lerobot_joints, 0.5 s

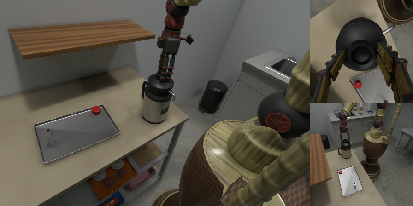R joints 0 0 25 111 0 43 -63, 488 2 1046, 1 0 -100, -89 46 -1, 68. Torso joints 255. Base. Camera 37 513 1454, 51 -56 -65, -64 -76 16
{"j1.pos": -0.1, "j2.pos": 0.4, "j3.pos": 25.0, "j4.pos": 110.6, "j5.pos": 0.0, "j6.pos": 43.4, "j7.pos": -62.7, "grip.pos": 51, "t1.pos": 254.6, "forward.pos": 0.0, "left.pos": 0.0, "turn_left.pos": 0.0}

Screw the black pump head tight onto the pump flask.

{"j1.pos": -0.2, "j2.pos": 0.4, "j3.pos": 25.0, "j4.pos": 110.6, "j5.pos": -0.1, "j6.pos": 43.5, "j7.pos": -62.2, "grip.pos": 33, "t1.pos": 254.6, "forward.pos": 0.2, "left.pos": 0.1, "turn_left.pos": 0.0}
